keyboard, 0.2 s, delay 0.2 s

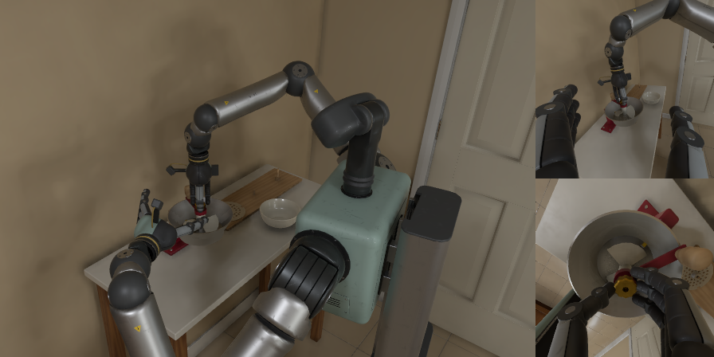R -179 794 1234, 0 100 0, -12 0 99, 26, tips 0 -21 144, 23 17 146, 0 23 147, -23 17 146. L -202 632 944, 18 7 98, 96 21 -19, 126, tips 0 76 145, 23 -74 147, 0 -74 147, -23 -74 147. Base. Camera 1010, 2 49 87, 100 -4 0

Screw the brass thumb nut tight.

R> a1 w1 e26 x16 thumb 0 -2 1 index 0 0 -1 middle 0 -2 -1 ring 0 0 -1
